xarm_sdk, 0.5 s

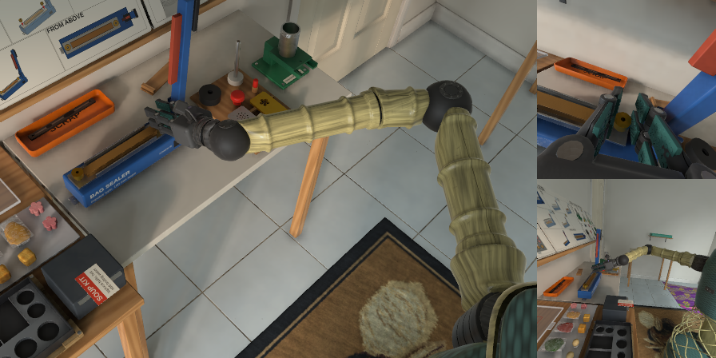R 907 -381 107, 92 -15 -37, -16 -99 -1, 23. Base. Camera 307 359 1172, 22 -55 -81, -86 -50 10
arm.set_servo_cartesian([907.4, -381.1, 107.2, -179.1, -68.2, -10.0])
arm.set_gripper_position(174)
base.move(0.0, 0.0, 0.0)

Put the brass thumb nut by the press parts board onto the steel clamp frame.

arm.set_servo_cartesian([907.2, -380.8, 106.8, -179.1, -68.1, -10.0])
arm.set_gripper_position(287)
base.move(0.1, 0.0, 0.0)
